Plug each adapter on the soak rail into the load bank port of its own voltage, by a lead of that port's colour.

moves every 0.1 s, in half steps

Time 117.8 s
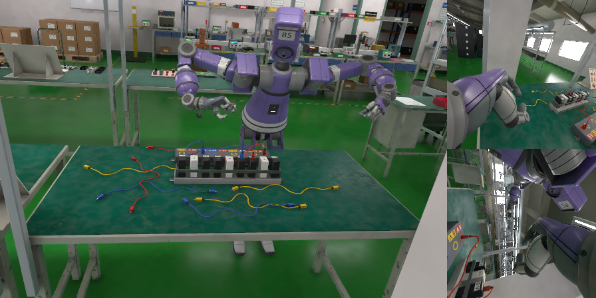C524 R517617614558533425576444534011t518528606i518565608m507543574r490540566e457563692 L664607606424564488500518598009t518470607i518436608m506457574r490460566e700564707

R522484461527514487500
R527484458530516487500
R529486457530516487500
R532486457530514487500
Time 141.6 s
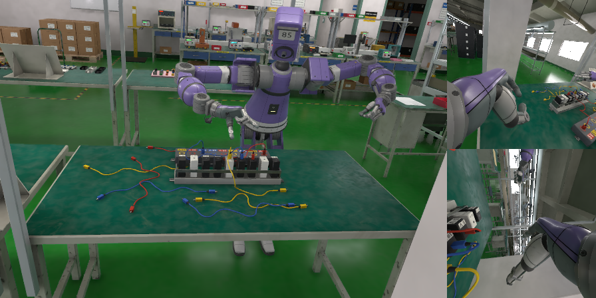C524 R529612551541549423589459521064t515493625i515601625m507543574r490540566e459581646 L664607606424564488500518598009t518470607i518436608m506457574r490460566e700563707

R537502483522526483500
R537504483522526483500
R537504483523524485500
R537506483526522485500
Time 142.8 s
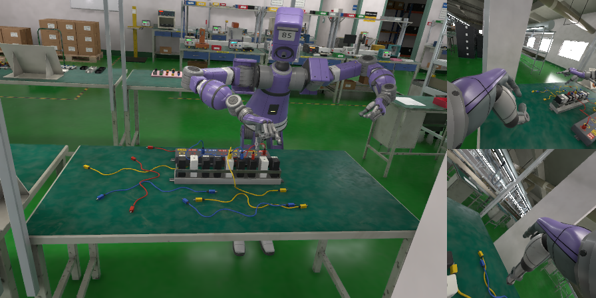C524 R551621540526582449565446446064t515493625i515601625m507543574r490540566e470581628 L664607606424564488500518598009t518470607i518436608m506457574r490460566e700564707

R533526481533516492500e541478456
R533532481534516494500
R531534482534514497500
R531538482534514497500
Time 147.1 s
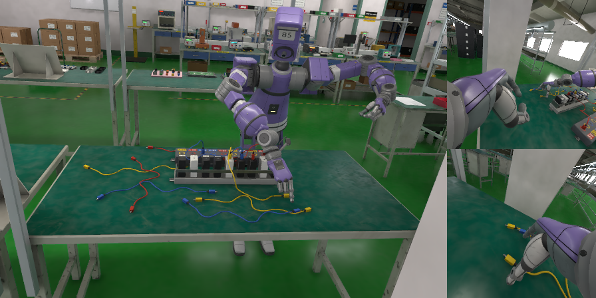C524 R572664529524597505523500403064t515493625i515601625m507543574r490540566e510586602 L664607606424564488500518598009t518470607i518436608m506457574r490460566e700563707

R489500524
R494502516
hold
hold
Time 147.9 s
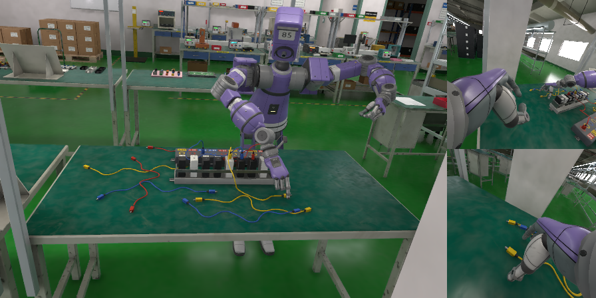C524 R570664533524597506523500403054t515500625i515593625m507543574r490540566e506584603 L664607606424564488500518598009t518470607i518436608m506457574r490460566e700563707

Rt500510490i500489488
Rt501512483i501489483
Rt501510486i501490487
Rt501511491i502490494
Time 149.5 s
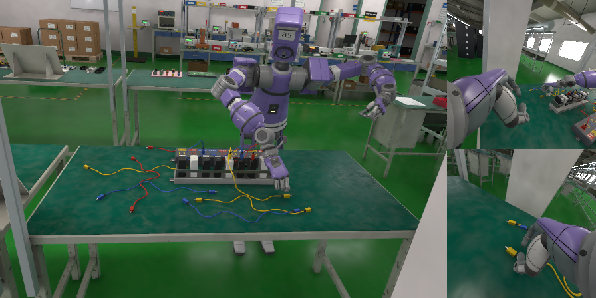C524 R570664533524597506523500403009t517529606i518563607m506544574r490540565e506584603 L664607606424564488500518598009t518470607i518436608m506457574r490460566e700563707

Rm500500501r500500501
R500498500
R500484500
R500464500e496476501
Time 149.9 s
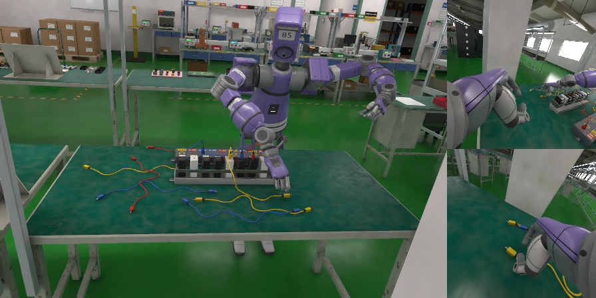C524 R570662533524597506523500403011t517528606i517566608m506543574r490540566e506584603 L664607606424564488500518598009t518470607i518436608m506457574r490460566e700563707

R499444503501498502500e492464503
R497440502499494503500e487466506
R495476496500492500500e494494502
R496524491502490499500e505524497
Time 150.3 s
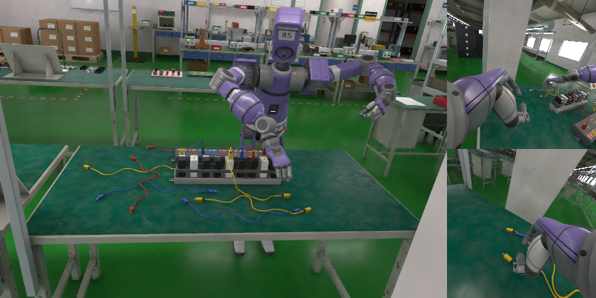C524 R570653533523597506527500404011t517528606i517566608m506543574r490540566e504578604 L664607606424564488500518598009t518470607i518436608m506457574r490460566e700563707

R501548490e513534494
R504550495e514530496
R503540501e511526495
R503524501e506514498
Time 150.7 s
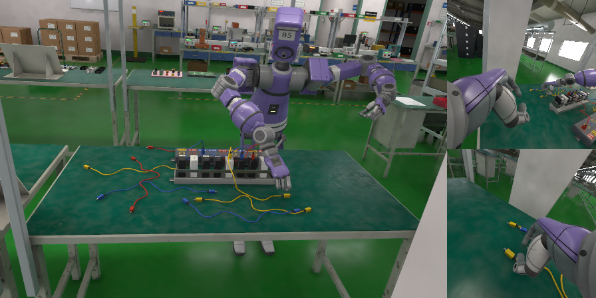C524 R570663532523597508530501404011t517528606i517566608m506543574r490540566e507585603 L664607606424564488500518598009t518470607i518436608m506457574r490460566e700563707

Re505508497
R500502500
hold
R500502500500498500500
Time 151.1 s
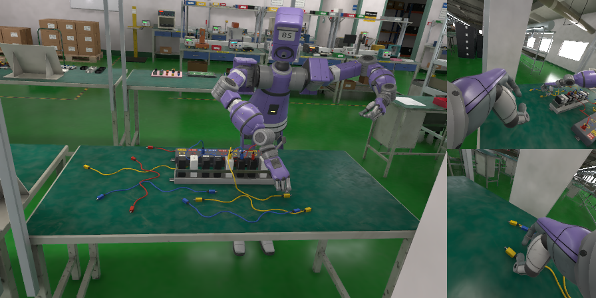C524 R570664532523597508530501404011t517528606i517566608m506543574r490540566e507586602 L664607606424564488500518598009t518470607i518436608m506457574r490460566e700564707

hold
R500500500
hold
hold
R503502501499506498500
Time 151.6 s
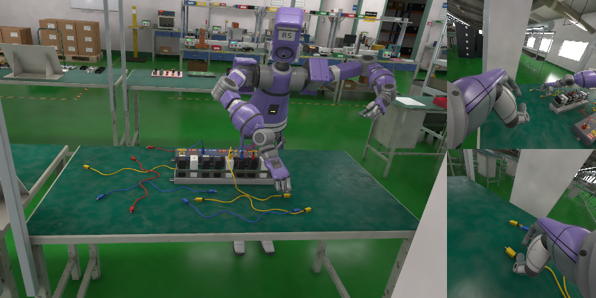C524 R570664532523597508530501405011t517528606i517566608m506543574r490540566e507586602 L664607606424564488500518598009t518470607i518436608m506457574r490460566e700564707

R507508503499512498500
R513518506500518500500e509508499
R515528505500522500500e514522496
R514536503500516500500
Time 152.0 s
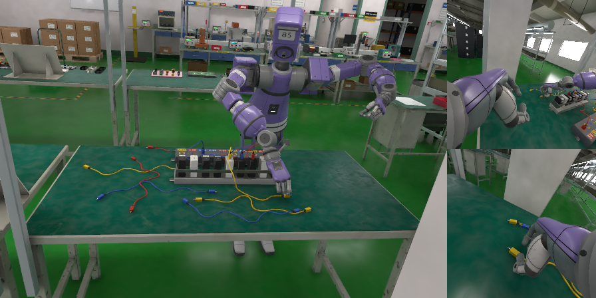C524 R572668532524597505518500402011t517528606i517566608m506543574r490540566e509588602 L664607606424564488500518598009t518470607i518436608m506457574r490460566e700563707

R512538504498508501500
R506524501
R501514502
R500504500
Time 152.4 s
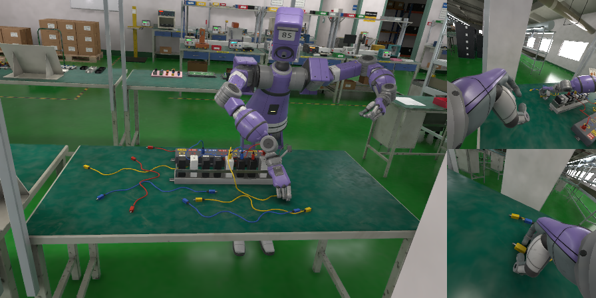C524 R574674533524597503515500401011t517528606i517566608m506543574r490540566e511592602 L664607606424564488500518598009t518470607i518436608m506457574r490460566e700563707

hold
Rt500503500i500497500
Rt500505500i501495500
Ri501495500
Ri501495500
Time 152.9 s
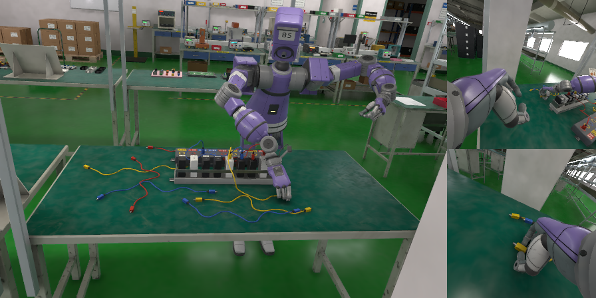C524 R574674533524597503515499401005t518532606i518562608m506543574r490540566e511592602 L664607606424564488500518598009t518470607i518436608m506457574r490460566e700563707

Ri500495500
Rt500501500i500495500
Rt500499500i500499500
Rt501505497i501494496m500500498r500500498
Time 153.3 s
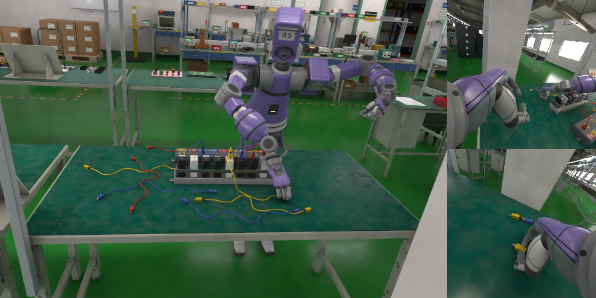C524 R574674533524597503515499401003t517533607i518558609m506543574r490540566e511592602 L664607606424564488500518598009t518470607i518436608m506457574r490460566e700563707

Rt502513493i503488492m500500497r500500497
Rt502518490i503484489m500500497r500500497
Rt502516491i502484489m500500497r500500497
Rt502518490i499483489m500500497r500500497
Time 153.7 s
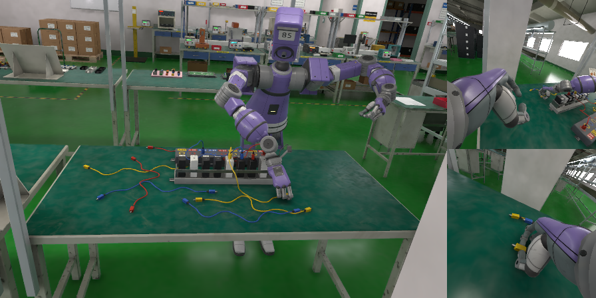C524 R574674533524597503515499401001t517535605i521557608m506543571r490540563e511592602 L664607606424564488500518598009t518470607i518436608m506457574r490460566e700564707

Rt503518490m500500497r500500497
Ri503482488m500500497r500500497
Rm500500497r500501497
hold
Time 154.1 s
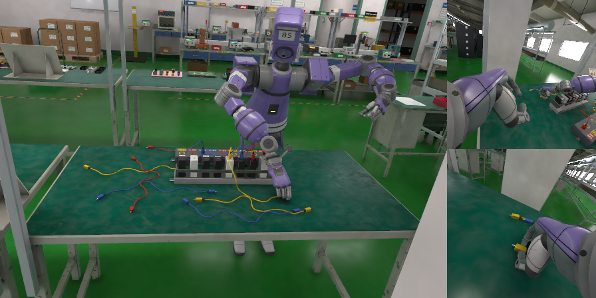C524 R574673533524597503515499401001t517535606i519557608m506544567r490541559e511592602 L664607606424564488500518598009t518470607i518436608m506457574r490460566e700563707

Rm500500497r500501498
hold
hold
R500482500m500501498r500501499
R497460499
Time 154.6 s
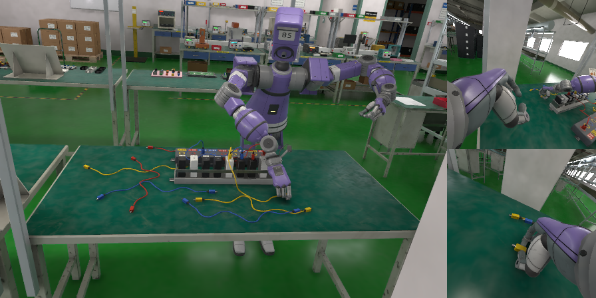C524 R574672533524597503515499401001t517535606i519557608m506544564r490542557e510591602 L664607606424564488500518598009t518470607i518436608m506457574r490460566e700564707

R491436501497500499500e476460504
R483422504494498499500e464446511
R474410505492496498500
R466402506487494499500
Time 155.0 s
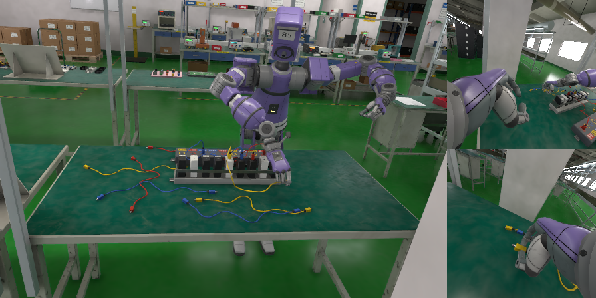C524 R570655533525597499516495401001t517535606i519557608m506545563r490543556e503581604 L664606606424564488500518598009t518470607i518436608m506457574r490460566e700563707

R454402511483492499500
R449406514478490500500e429458542
R443412516474488500500e426468548
R443420518472486501500e426480556
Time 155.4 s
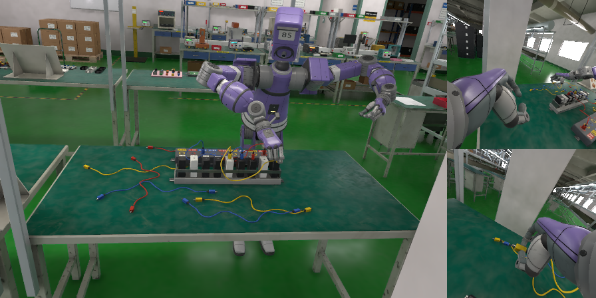C524 R559635535525596484523478405001t517535606i519557608m506545563r490543556e487572613 L664607606424564488500518598009t518470607i518436608m506457574r490460566e700564707

R444428520469486501500e429492559
R443434523469486501500
R446444523468484502500
R450450523468484502500
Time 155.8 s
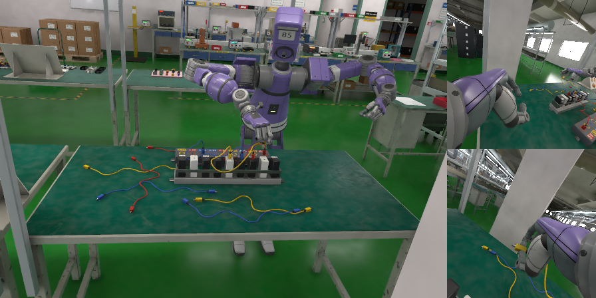C524 R547619539527590465534457416001t517535606i519557608m506545563r490543556e472572627 L664607606424564488500518598009t518470607i518436608m506457574r490460566e700563707

R454456525469484504500
R455460527467482505500
R458466527467482505500
R461470528467482505500t504518489r500501499
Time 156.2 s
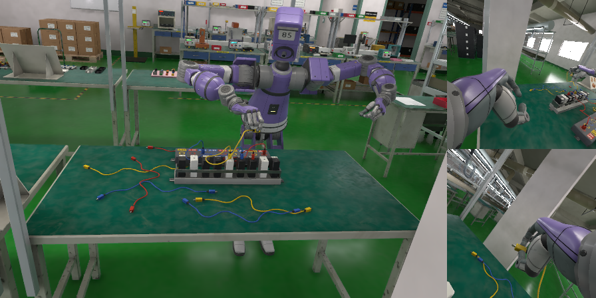C524 R537610545530579447545439435001t517535606i519557608m506545563r490543556e462577641 L664607606424564488500518598009t518470607i518436608m506457574r490460566e700563707

R467474526468482506500
R470478527468482506500
R473480528468482506500
R475484528469482508500
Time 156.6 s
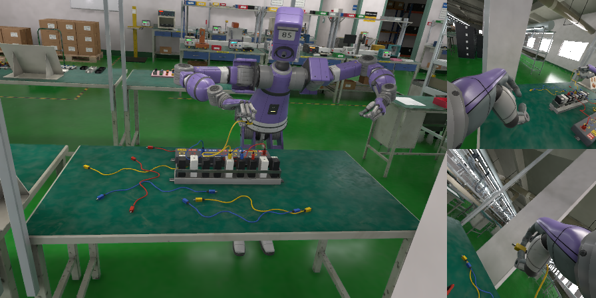C524 R531604550534566433556429458002t518534606i519557608m506545563r490543555e457583651 L664607606424564488500518598009t518470607i518436608m506457574r490460566e700563707

R477486530471482510500
R478486529471480510500
R483486528469480511500
R485490529471480510500
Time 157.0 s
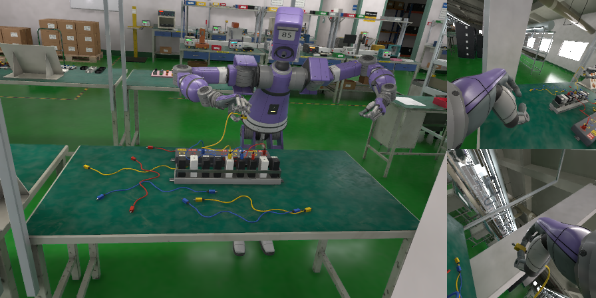C524 R526600557540552425567427485002t519534606i519557608m506545563r490543555e455585659 L664607606424564488500518598009t518470607i518436608m506457574r490460566e700563707

R486494530471480510500
R488496532472478511500
R493498533472478511500
R495500532473478513500
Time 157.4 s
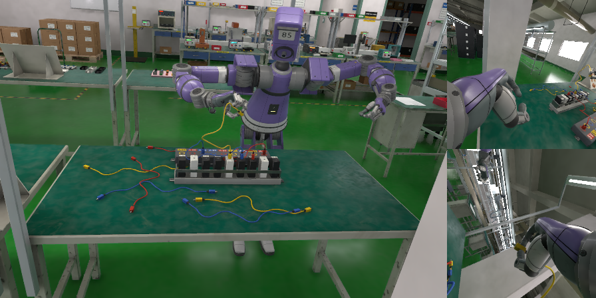C524 R524599564548538421573432512002t519534606i519557608m506545563r490543555e454584663 L664607606424564488500518598009t518470607i518436608m506457574r490460566e700563707

R498504533473476513500
R500506533473476513500
R502508532476476514500
R505508533476474514500
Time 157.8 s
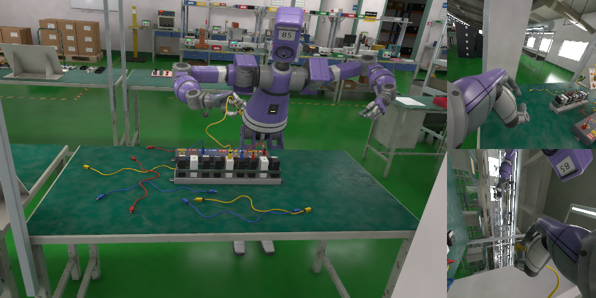C524 R524599571559528424575445538002t519534606i519557608m506545563r490543555e454584664 L664607606424564488500518598009t518470607i518436608m506457574r490460566e700563707

R508510533476474514500
R510512534478474514500
R513514534480472513500
R516518535480472513500
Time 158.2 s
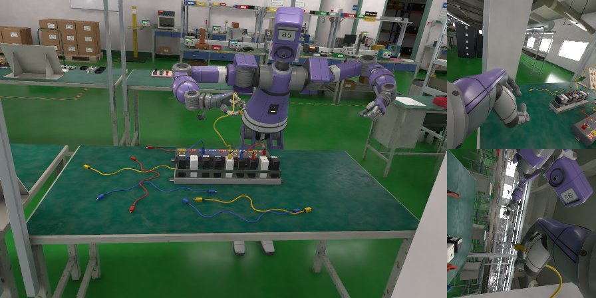C524 R527602579571522433569461561002t519534606i519557608m506545563r490543555e454585663 L664607606424564488500518598009t518470607i518436608m506457574r490460566e700563707

R517522537480470513500
R519524536480470513500
R524528537481468510500
R528532535483468511500
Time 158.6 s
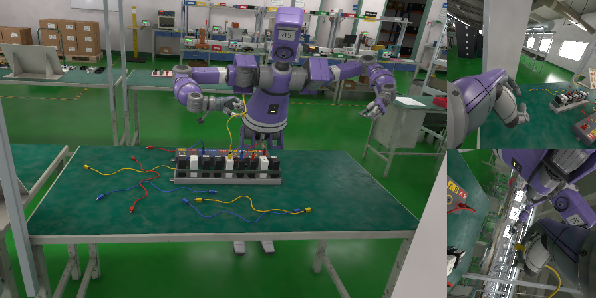C524 R532607588583519448555479580002t519534606i519557608m506545563r490543555e455586659 L664607606424564488500518598009t518470607i518436608m506457574r490460566e700563707

R530538535485468510500
R532544538485468510500
R534552537487468509500
R537560535488466508500
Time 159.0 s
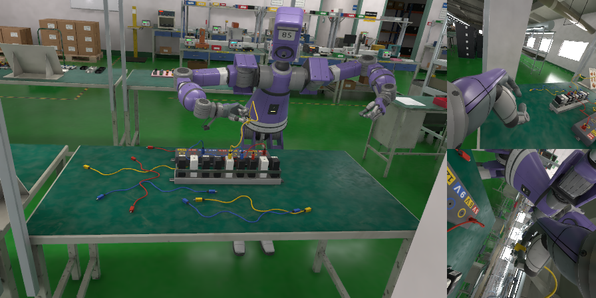C524 R539617597592521467535492593002t519534606i519557608m506545563r490543555e457589653 L664607606424564488500518598009t518470607i518436608m506457574r490460566e700563707

R538570532490468507500
R538580532492470505500
R533586529493474504500
R529588522495480503500
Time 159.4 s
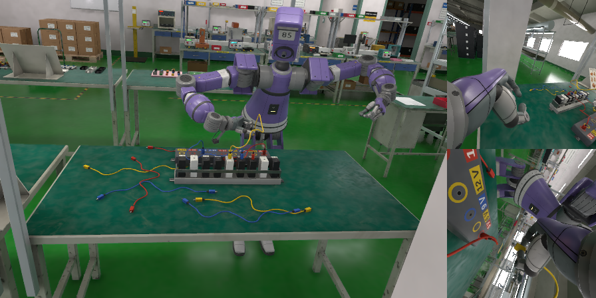C524 R547634605597522487513500599002t519534606i519557608m506545563r490543555e461596643 L664607606424564488500518598009t518470607i518436608m506457574r490460566e700563707

R518580512498488501500
R510568508498494501500
R505544504498498501500
R501528502t501519488i503481487
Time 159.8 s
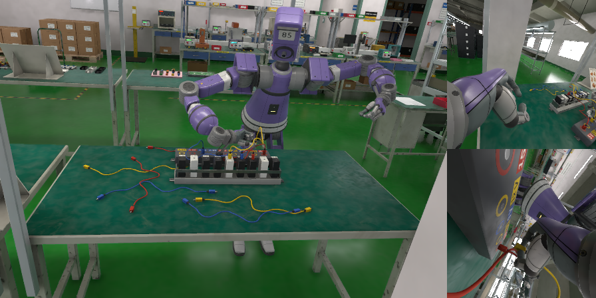C524 R550649607597522493507501600002t519534606i519557608m506545563r490543555e465602638 L664607606424564488500518598009t518470607i518436608m506457574r490460566e700563707

R500514500
hold
R500500500
hold
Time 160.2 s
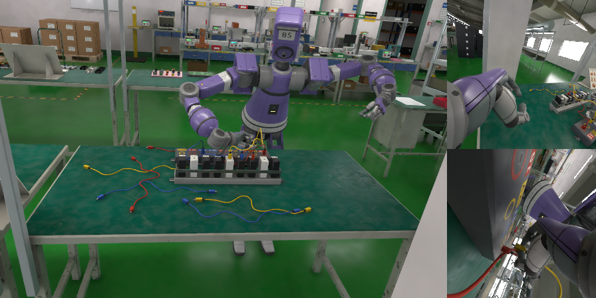C524 R550650607597523493507501600001t518534606i519557609m506545563r490543555e466603638 L664607606424564488500518598009t518470607i518436608m506457574r490460566e700563707

hold
hold
hold
hold
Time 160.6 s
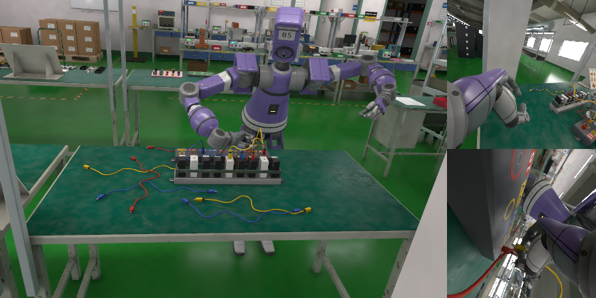C524 R550650607597523493507501600001t518534606i519557609m506545563r490543555e466603638 L664607606424564488500518598009t518470607i518436608m506457574r490460566e700563707

hold
hold
R499508498499500503500
R499514498501500504500
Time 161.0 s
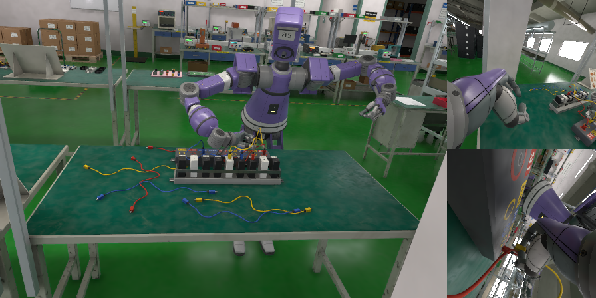C524 R550651607597524493507501600001t518535606i519557609m506545563r490543555e466603638 L664607606424564488500518598009t518470607i518436608m506457574r490460566e700563707

R499514498
R500510500
R500506500
hold
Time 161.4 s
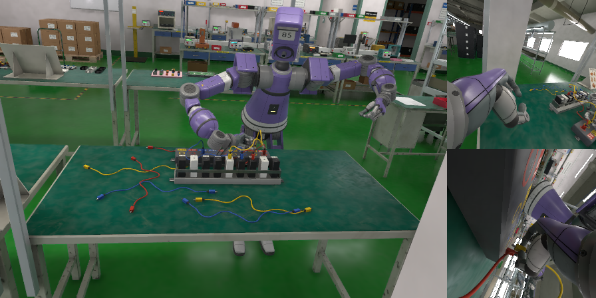C524 R550653607597525493507501600001t518535606i519557609m506545563r490543555e466604638 L664607606424564488500518598009t518470607i518436608m506457574r490460566e700563707

hold
hold
hold
R500502500499500498500
R503504501499500496500
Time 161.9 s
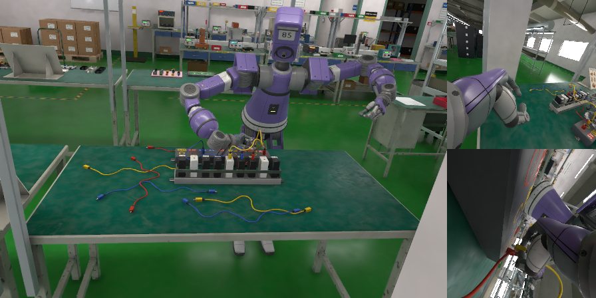C524 R550654607597524493507501600001t517535606i519557609m506545563r490543555e466604638 L664607606424564488500518598009t518470607i518436608m506457574r490460566e700563707

R503506501
R500508500
R500508500
R500506500
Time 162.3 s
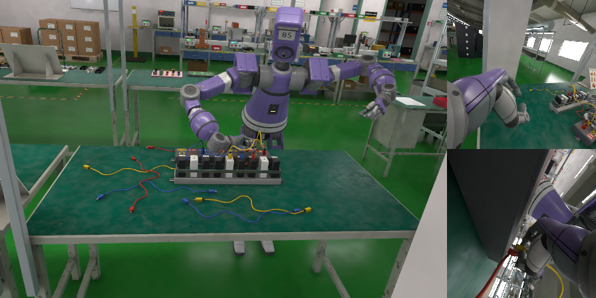C524 R550655607597523493507501600001t517535606i519557609m506545563r490543555e467605637 L664607606424564488500518598009t518470607i518436608m506457574r490460566e700563707

R500504500
R500504500
R500504500
R500506500e501496494
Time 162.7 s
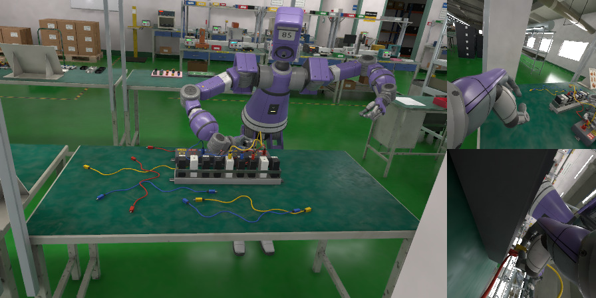C524 R550656607597523493507501600001t516535606i519557609m506545563r490543555e467605637 L664607606424564488500518598009t518470607i518436608m506457574r490460566e700563707

hold
R499508498
hold
R498506501
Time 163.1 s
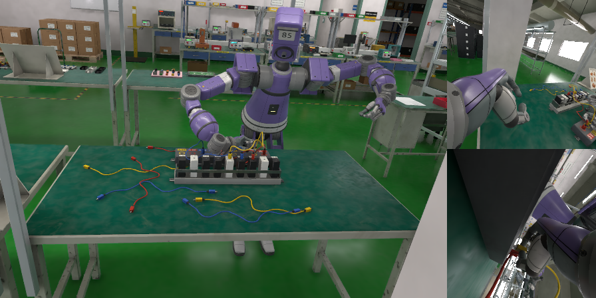C524 R550656607597523493507501600001t516535606i519557609m506545563r490543555e467605636 L664607606424564488500518598009t518470607i518436608m506457574r490460566e700564707

hold
R497506499
hold
hold
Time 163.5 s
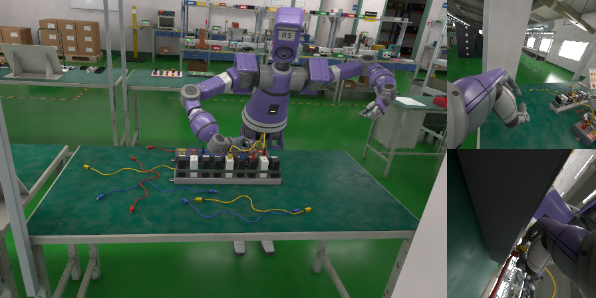C524 R550657607597523493507501600001t516535606i519557609m506545563r490543555e467605636 L664607606424564488500518598009t518470607i518436608m506457574r490460566e700564707

hold
hold
hold
R500502500
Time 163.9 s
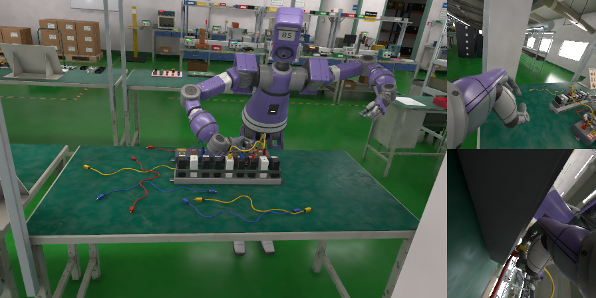C524 R550657607597523493507501600001t516535606i519557609m506545563r490543555e467605636 L664607606424564488500518598009t518470607i518436608m506457574r490460566e700564707

R500504500
hold
R500504500
hold
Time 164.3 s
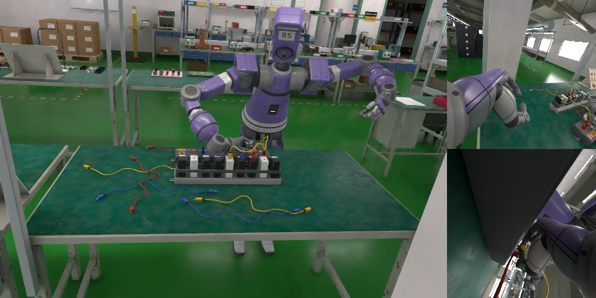C524 R550657607597523493507501600001t516535606i519557609m506545563r490543555e468605636 L664607606424564488500518598009t518470607i518436608m506457574r490460566e700564707

hold
hold
R500496500
R500490500
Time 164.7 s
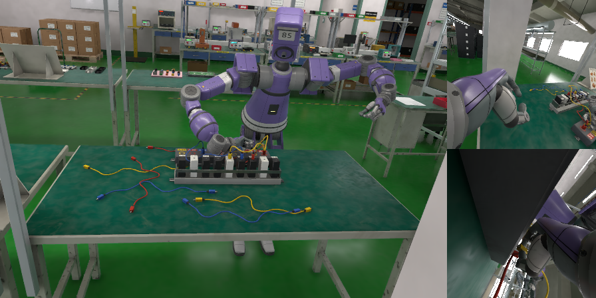C524 R550657607597523493507501600001t516535606i519557609m506545563r490543555e467605636 L664607606424564488500518598009t518470607i518436608m506457574r490460566e700564707

R500486500
R500486500
R500490500
hold
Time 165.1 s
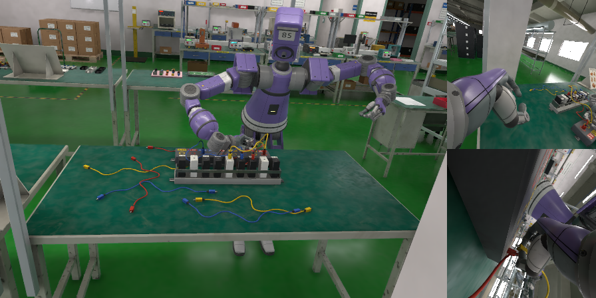C524 R550654607597523493507501600001t516535606i519557609m506545563r490543555e467604637 L664607606424564488500518598009t518470607i518436608m506457574r490460566e700564707

hold
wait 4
R508506502
R517512503
R514512503
